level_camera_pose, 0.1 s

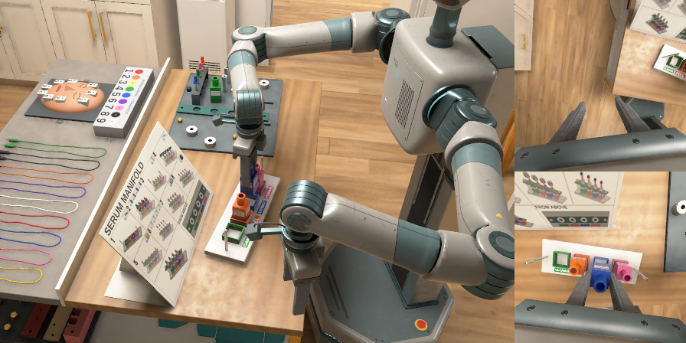R -7 1043 1071, 1 100 0, 32 0 95, 40. L 89 905 594, 0 100 0, -19 0 98, 71. Base. Camera 1181, 1 69 72, 100 -2 0
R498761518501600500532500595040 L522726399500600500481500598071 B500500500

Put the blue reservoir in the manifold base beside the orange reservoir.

R498767518501600500532500595034
